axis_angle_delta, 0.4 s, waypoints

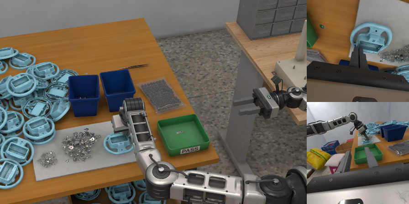R 490 103 133, 0 100 0, 100 0 0, 38. L 564 485 45, 41 0 -91, -1 100 0, 1. Camera -649 806 1304, 71 -24 -66, -30 -95 3

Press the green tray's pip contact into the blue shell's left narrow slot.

right position: 0.0 0.0 0.0
left position: -0.7 0.0 -0.1; rotation: -0.01 -1.00 0.01 13.3; gripper: 0.0
